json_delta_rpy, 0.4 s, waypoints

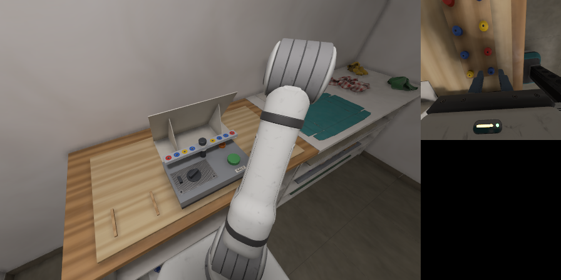R 343 -374 59, 1 -1 -100, -100 4 -1, 34. Base. Camera -4 110 660, 64 -35 -69, -48 -88 0

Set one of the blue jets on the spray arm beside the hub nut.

{"arm": {"position": {"x": -0.6, "y": 1.4, "z": -20.6}, "rotation": {"roll": 0.1, "pitch": -0.2, "yaw": 5.0}, "grip": 0.07}, "base": {"forward": -0.2, "left": -0.1, "turn_left": 0.0}}
